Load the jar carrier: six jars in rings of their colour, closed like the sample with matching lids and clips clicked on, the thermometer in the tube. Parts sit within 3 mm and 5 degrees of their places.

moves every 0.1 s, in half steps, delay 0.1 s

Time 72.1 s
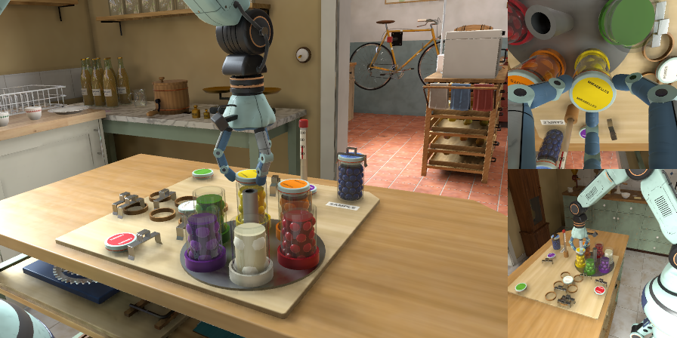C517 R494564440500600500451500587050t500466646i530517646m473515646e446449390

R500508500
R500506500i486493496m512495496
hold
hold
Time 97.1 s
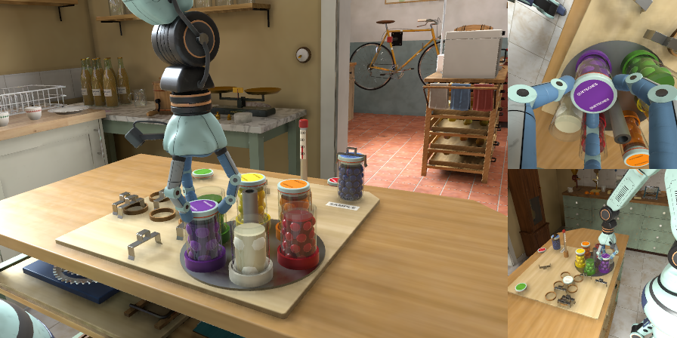C517 R474565407500600500551500586052t500467647i531518646m470517646e432436371

R500500500t500496500i503502500m497502500
Rt500492500i506503500m494503500
R500498500m494503500
Ri503501500m496502500
hold
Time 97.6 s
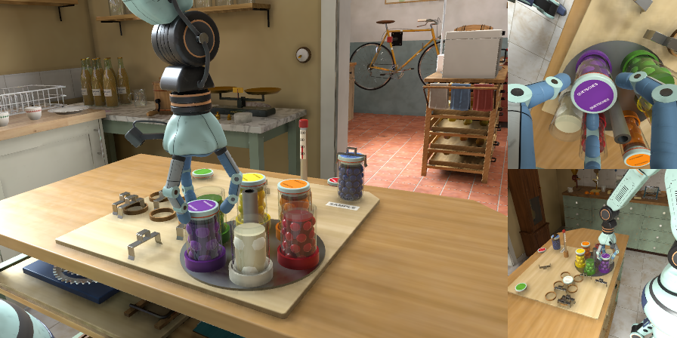C517 R474565407500600500551500586063t500461647i535520646m466520646e432436371

hold
R500474500t500506500i495497500m505497500
R500446502t500512500i490494500m510494500
R501426508500504500500t500512500i490494500m510494500
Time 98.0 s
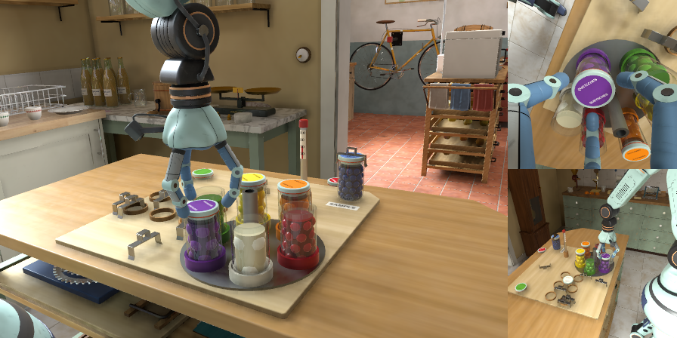C517 R474561407500600500551500586062t500462647i534520646m466520646e430435370

R506418523502508502500t500512500i490494500m510494500
R513440561509520505500t500512500i490494500m510494500
R520472594513532506500t500512500i490494500m510494500
R525496612513538506500t500506500i489494500m510494500
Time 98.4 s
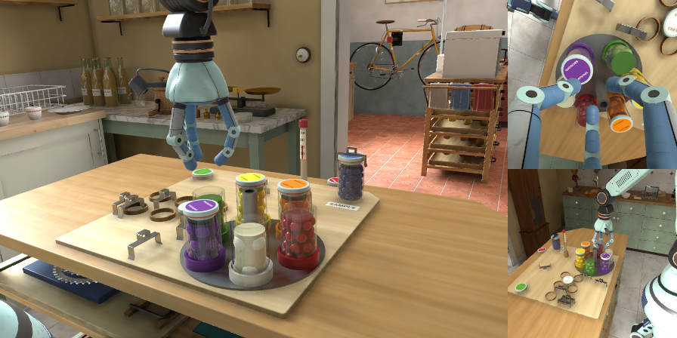C517 R476546419498600506563497577029t500480647i521512647m480512647e426433368

R525506613515538504500t500505500i495498500m504497500
R523512614516538502500t500503500i495498500m504497500
R523516612518538501500t500504498i497498498m503498498
R525520612518540499500t500501500i498499500m502499500
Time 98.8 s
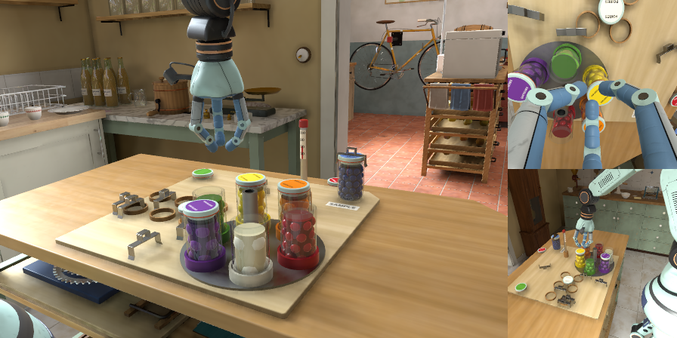C517 R481548441499599515581492558017t500484647i515509647m485508647e432438377

R527520611518540497500i499499500
R533522610518542497500
R538524605518542497500
R548526602519544495500
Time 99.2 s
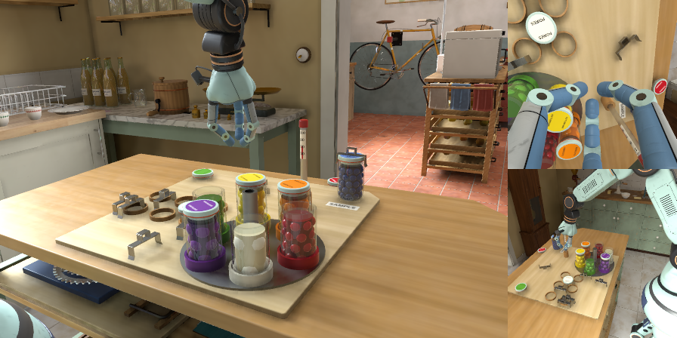C517 R488552466506596526595486529015t500485647i513508647m486508647e438445389

R557526595519544491500
R568526589519546491500
R577528579517546491500
R589530565517546489500
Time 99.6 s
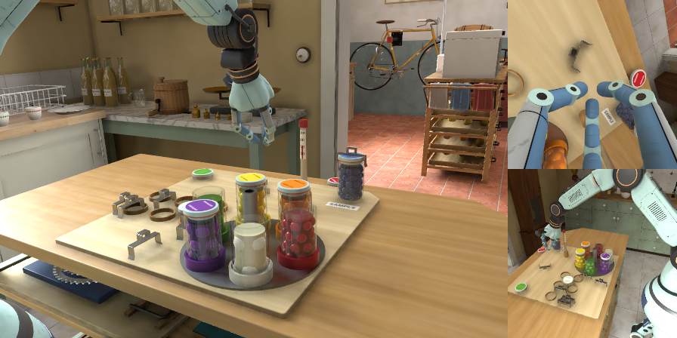C517 R502557486521592533598480494014t500485647i513507647m486508647e444456402

R599530552514544488500
R605530539514542488500
R608532530512540488500
R607540524510540486500
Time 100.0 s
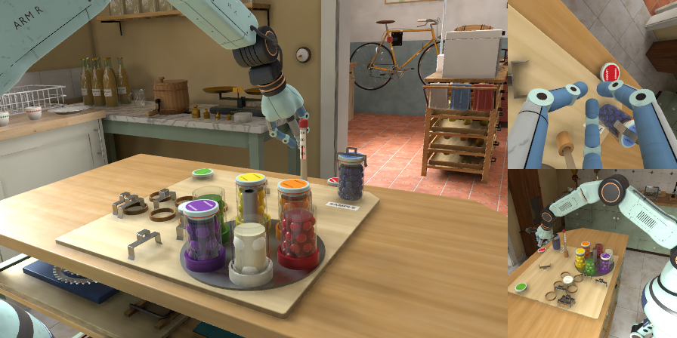C517 R524563497538587531589475461014t500485647i513507647m486508647e452472412

R602548521508538487500
R586556517506530489500
R565560512507522491500
R540556508505514493500
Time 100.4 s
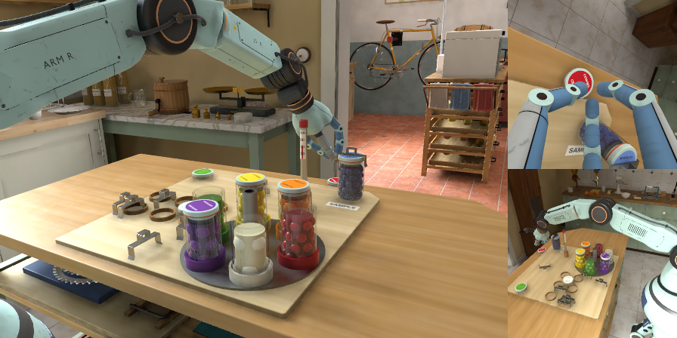C517 R544573501552582524574471439014t500485647i513507647m486508647e461495419

R519544503501506496500
R506524501
R502510500
hold
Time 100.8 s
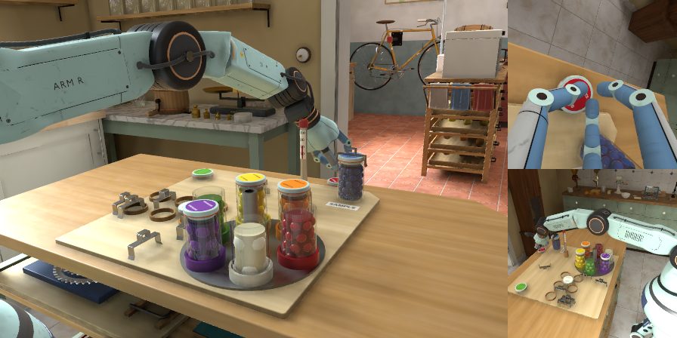C517 R548581502555581523570470435014t500485647i513507647m486508647e463509421

hold
hold
R498504498500502498500
R498508498
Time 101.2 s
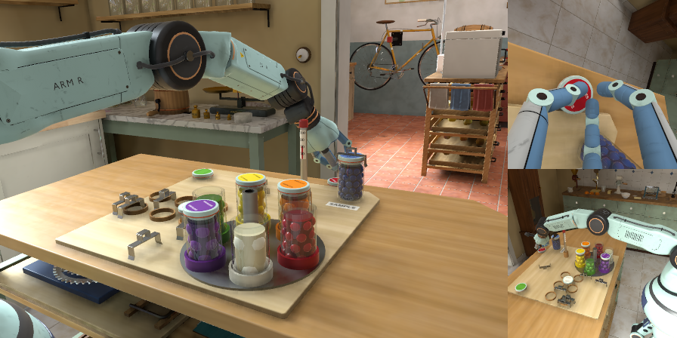C517 R548581502555580523570470435014t500485647i513507647m486508647e463509421

R496510499
R496512499
R498510498
R498512498
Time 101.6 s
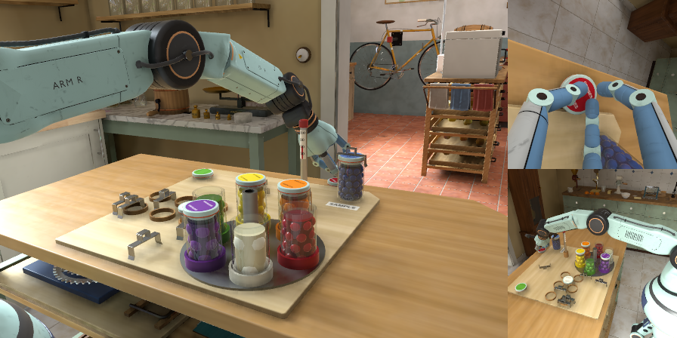C517 R547583501556580522569470435014t500485647i513507647m486508647e462508421

R500512498
R500512500
R500510500
R500500500
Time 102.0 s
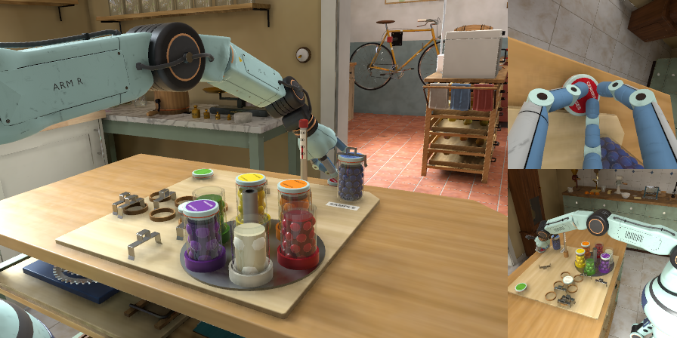C517 R547585501556580522570470435013t500486646i513507647m487508646e463509421

hold
hold
hold
hold
Rt500498500
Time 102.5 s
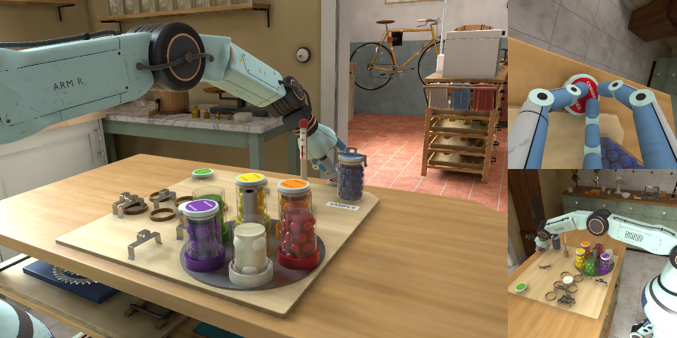C517 R547585501556580522570470435014t500485646i513507647m487507646e463509421

hold
R500504500
R500506500t500499501
R497506505
R495506509
R492506511
R488504514
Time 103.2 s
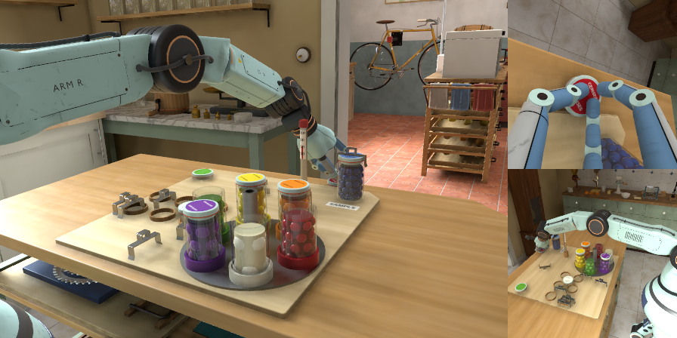C517 R547585502556580522569470435012t500487646i513507647m488508646e462510422

R484504517t500496502m498499501
R482504517
R480504515
R478502515t500499500m497498501
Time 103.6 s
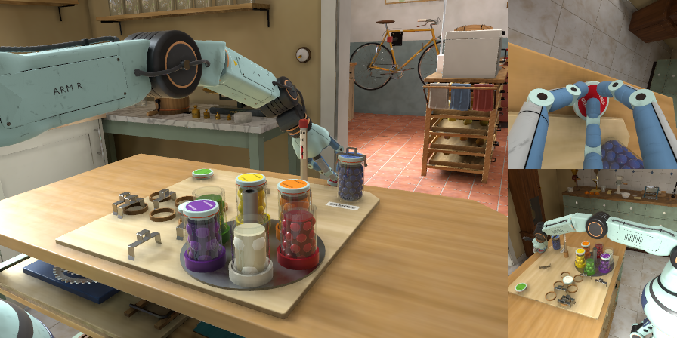C517 R544586505556580522570469435014t500484647i513507647m489508646e460512423

R476502516t500501499
R478502513t500502499m496498501
R479502511
R480502513m499501500
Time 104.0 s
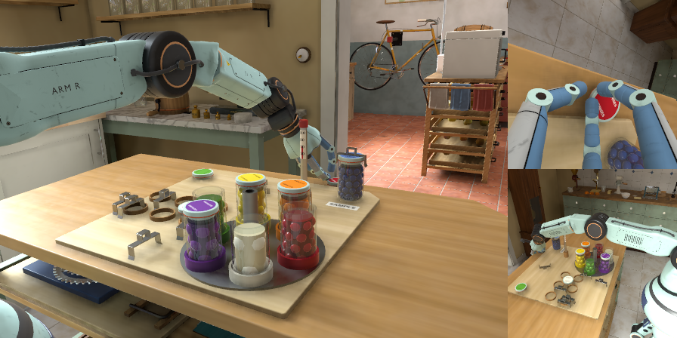C517 R539586508556580522569469435014t500484647i513507647m487506647e458512425

R478502513m501501500
R478504513
R481504511m501501500
R485504510
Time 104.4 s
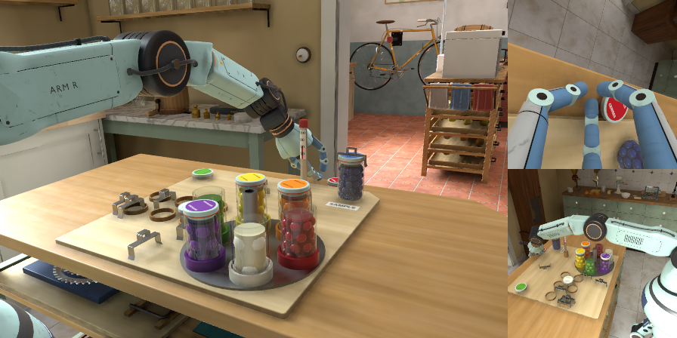C517 R534587511556580522569470435014t500485647i513507647m486507647e456512426

R487504508
R491504505
hold
hold
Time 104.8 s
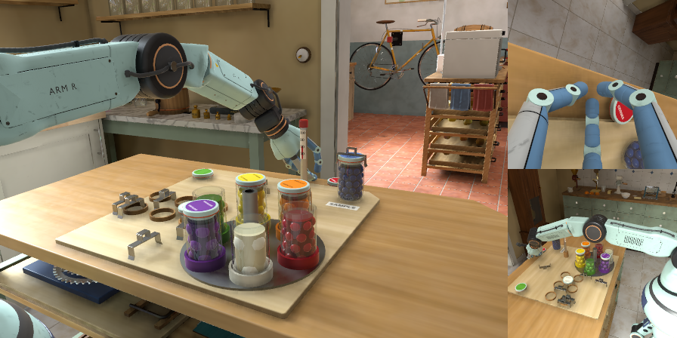C517 R531588513556580522570469435014t500485647i513507647m487508647e454512427

R500498500t500499500i501501500m499500500
R500486500t500490500i509505500m491505500
R500472500
R504460497500496500500
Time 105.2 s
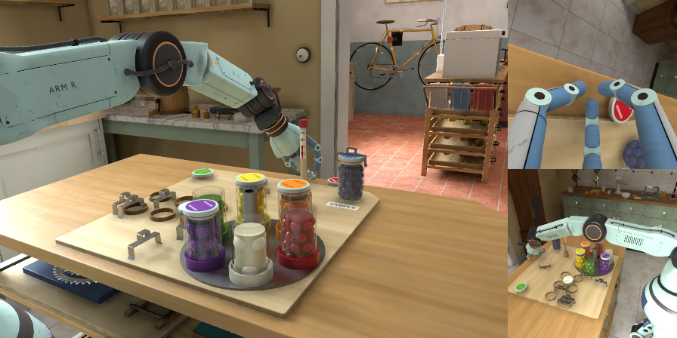C517 R531585513556580522569470435022t500480647i516509646m483509647e454512427

R507456495498492500500
R515466492496482501500t500499500
R521486489492474501500
R523496488492470501500
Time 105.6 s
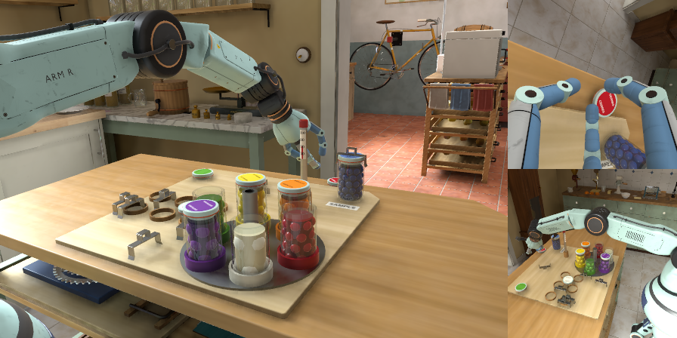C517 R533578512553581526576468443034t500475647i522512647m478512647e455504425

R525500488492468501500
R523502488492468501500
R525502488492470499500
R525502488492470499500
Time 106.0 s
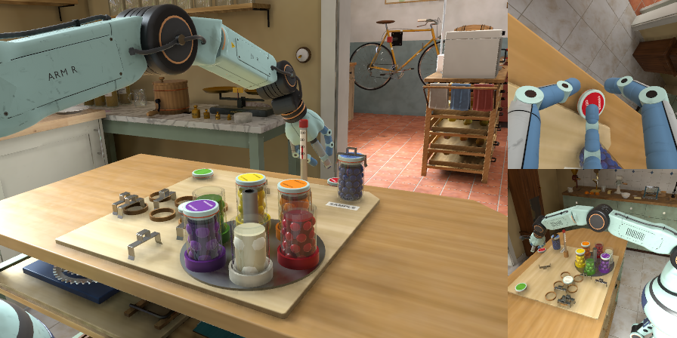C517 R538578509546583532587466465034t500475647i522512647m478512647e460503422

R523506488492470499500
R521506491491472497500
R517506491491476497500
R513510494496482499500
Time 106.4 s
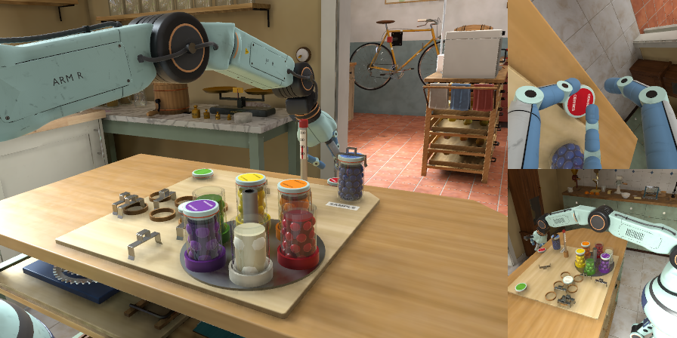C517 R543579507539585536592463487034t500475647i522512647m478513647e464506419

R509510495498488498500
hold
R500502500
hold
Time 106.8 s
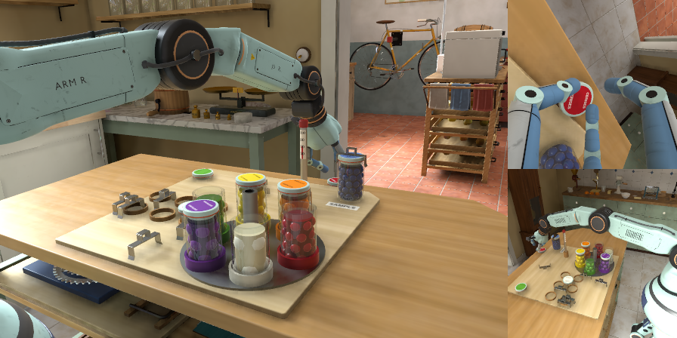C517 R544580506537585538592462494034t500475647i522512647m478513647e466508418

hold
Rt500499500i504502500m496502500
Rm494504502
Ri504502500m494504502
Ri504503500m494504502
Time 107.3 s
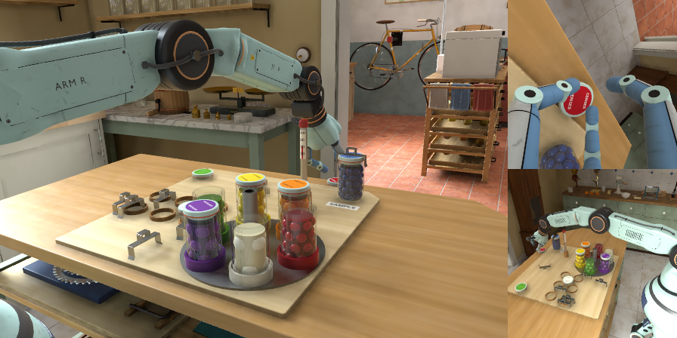C517 R544581506537585537592462494040t500474647i525514647m474515648e466509418

Ri504503500m493504501
Ri504503500m493504501
Ri505503500m493504501
Ri505503500m493504501
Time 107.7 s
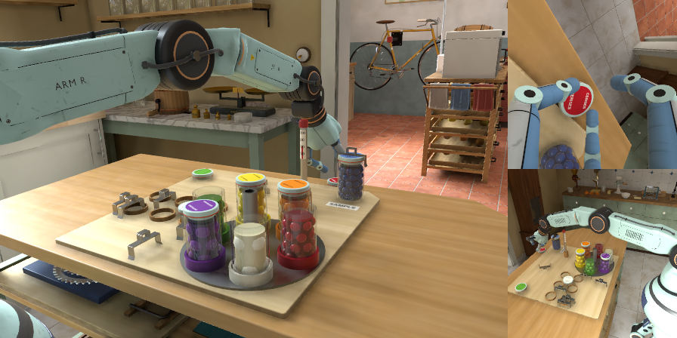C517 R544581506537585537592462494049t500474647i529517647m467519649e466509418

Ri505503500m494504500
Ri505503500m494503500
Ri505503500m495503500
Ri505503500m495503500
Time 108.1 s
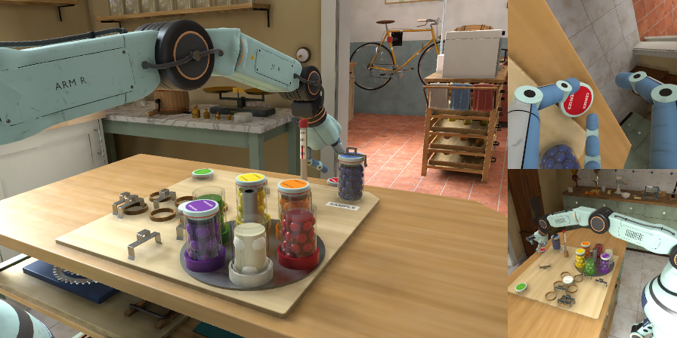C517 R544581506537585537592462494059t500474647i535520647m460523650e466509418

Rm497502499
Ri502501500m496502499
Rm496502499
Rm495503499
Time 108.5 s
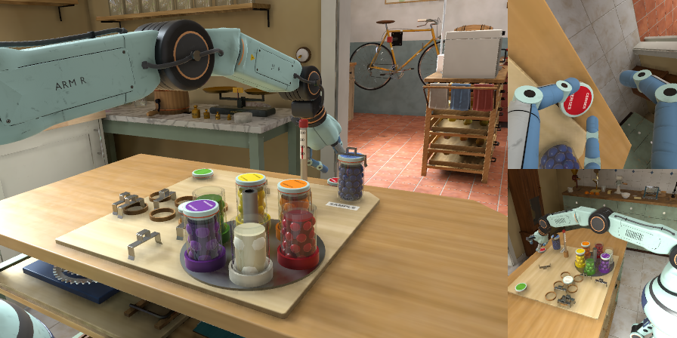C517 R544581506537585537592462494065t500474647i538522647m455526649e466509418

Rm495503499
Rm495503499
Rm495503499
Rm495503499
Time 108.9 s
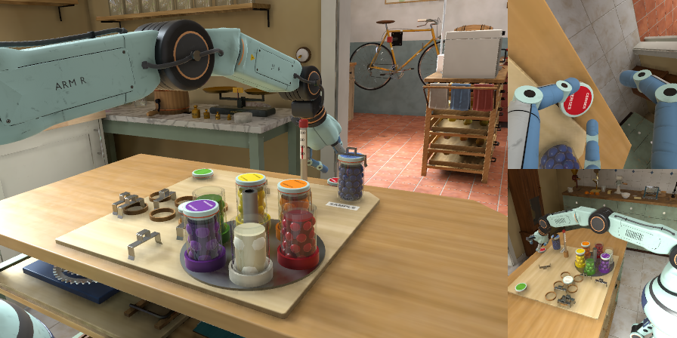C517 R544581506537585537592462494070t500474647i538522647m449529648e466509418

Rm495503499
Rm496503499
Rm497502499
hold
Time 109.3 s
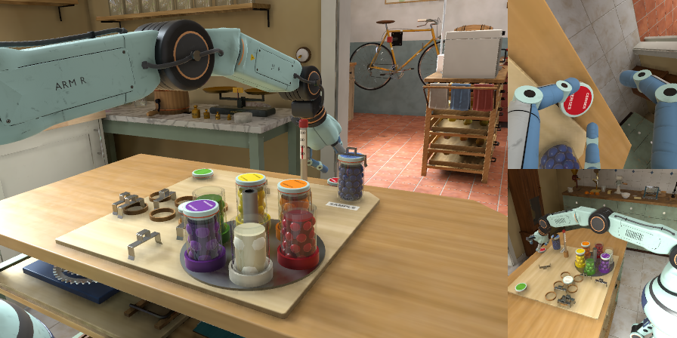C517 R544581506537585537592462494074t500474647i538522647m445532647e466509418

hold
R500502500
R500506502
R500510502498498500500
R500510502
R500510502
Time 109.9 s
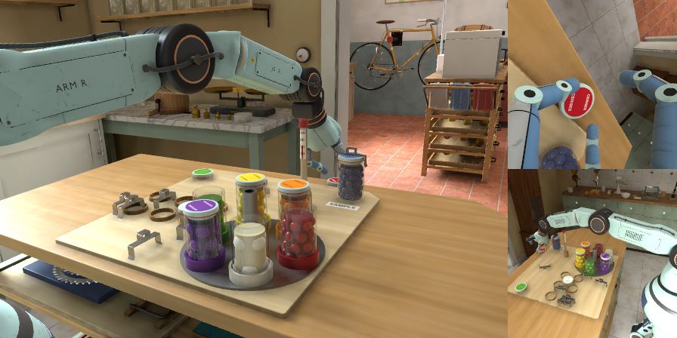C517 R544582507537585537592462495074t500474647i538522647m444533647e466510418

R500510500
R500510500
R500510500
R500510500
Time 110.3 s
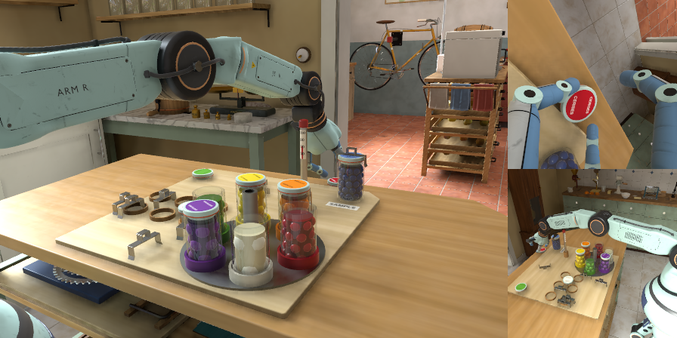C517 R544584507537585537592462495074t500474647i538522647m444533647e467513419

R500510500
R500510500
R500510500
R500510500
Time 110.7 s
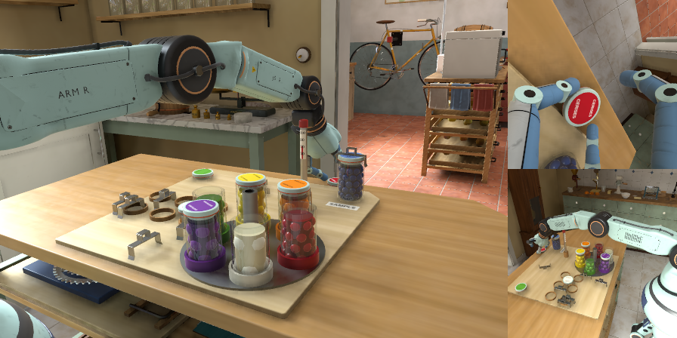C517 R544586507537585537592462495074t500474647i538522647m444533647e467514419

R500508500
R500506500
hold
Rt500499500
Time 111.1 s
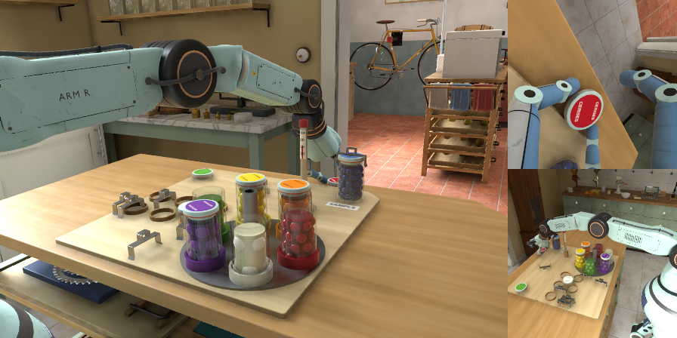C517 R544588507537585537592462495074t500474647i538522647m444533647e467515419

Rt500498500
hold
Rt500503501m506496501
hold
Rm506496501
Rm504498500
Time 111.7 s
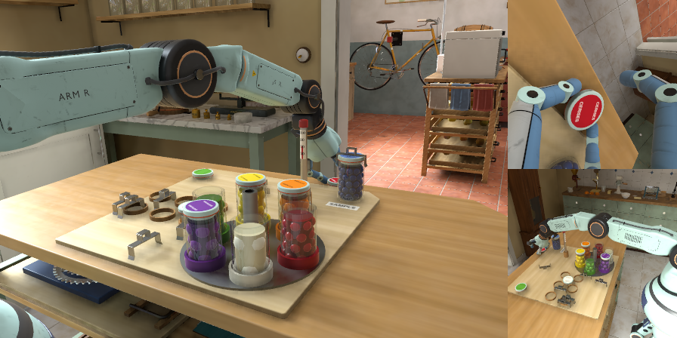C517 R544588507537585537592462495069t500477647i538522647m448530647e467515419

Rt500501501
Rt500502501
Rm502499500
Rm502498499
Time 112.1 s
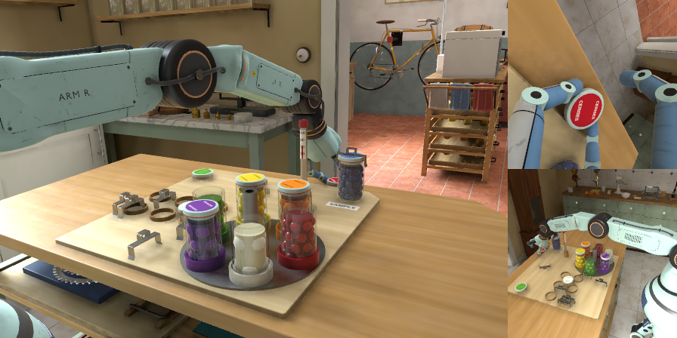C517 R544588507537585537592462495066t500478648i538522647m450529647e467515419

hold
hold
Rm504497500
Rm506497500
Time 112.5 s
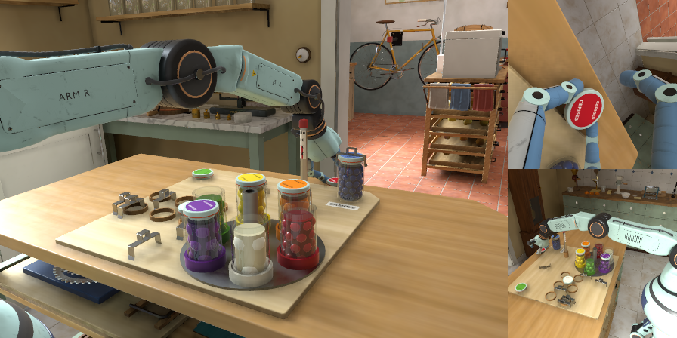C517 R544588507537585537592462495066t500479648i538522647m451528646e467515419

Rm507496500
Rt500507499
Rt500508498m507496500
Rt500509497
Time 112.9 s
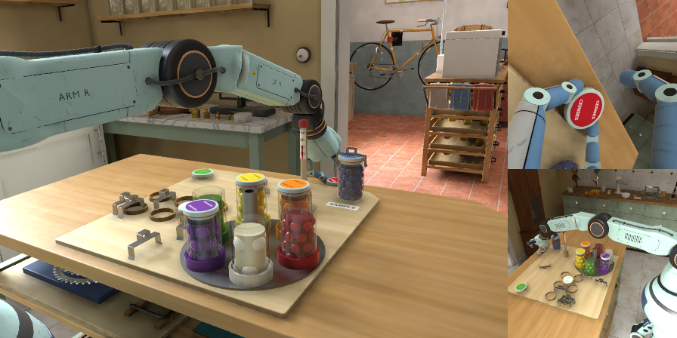C517 R544588507537585537593462495064t500480649i538522647m452529647e467515419

Rt500512495m506495500
Rm505493500
Rt500511495m504492500
hold
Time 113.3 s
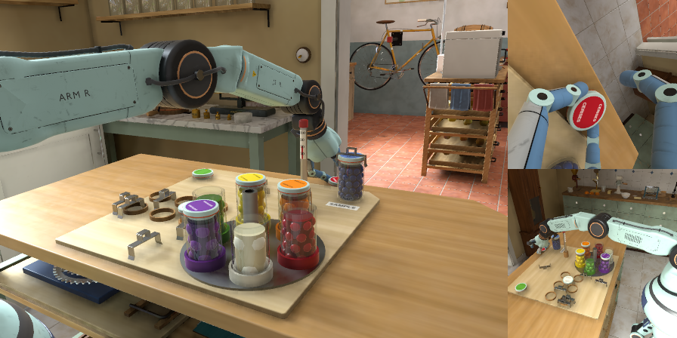C517 R544588507537585537592462495062t500486646i538522647m449530646e467515419

hold
hold
hold
R500476500
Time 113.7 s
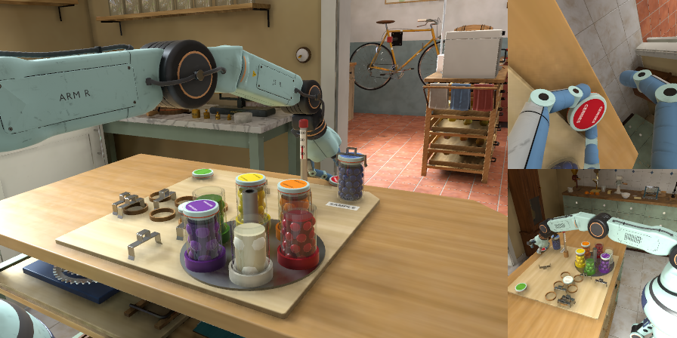C517 R544588507537585537592462495062t500489645i538522647m446529646e467515419

R500448498
R499420496
R497406494
R488396488500494500500
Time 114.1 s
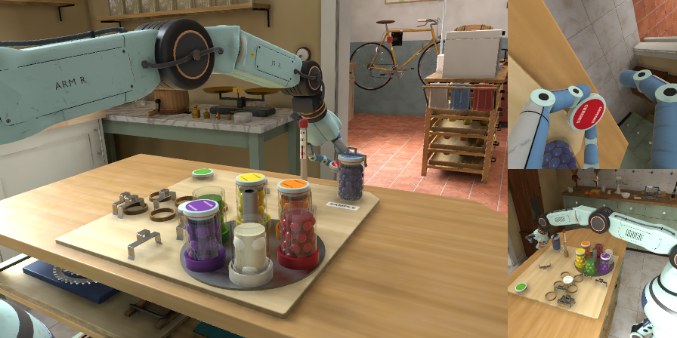C517 R544575506537585537592462495062t500489645i538522647m446528646e466508418

R478396477498484500500
R470400462498476500500
R460408451498468500500
R455414444498462498500
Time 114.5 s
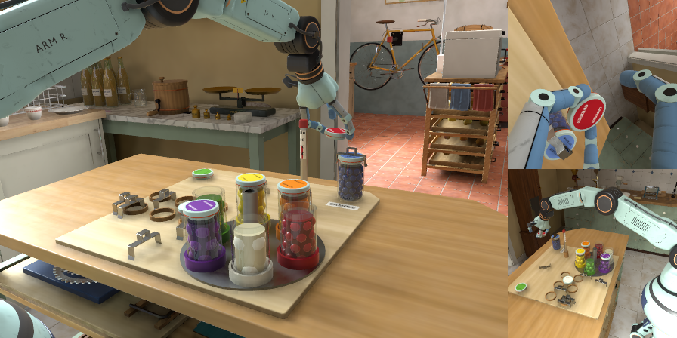C517 R539553500532585542592462508062t500489645i538522647m446528646e463486412

R451420441498460498500
R450424435498456498500
R451432429498454498500
R453444420498452498500
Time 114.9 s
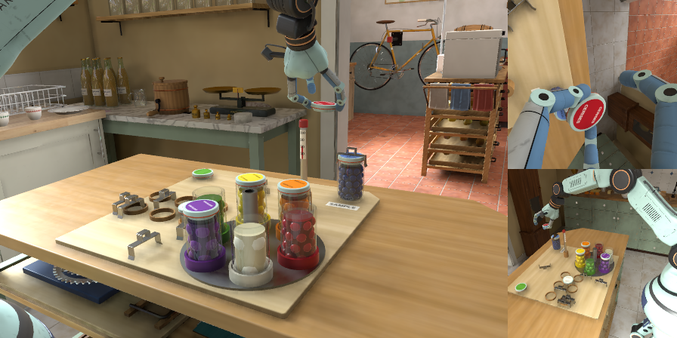C517 R527536487519585549584460537062t500489645i539522647m446528646e457463399

R456458412498450498500
R463472402500450498500
R468484398500452498500
R472496393498452498500
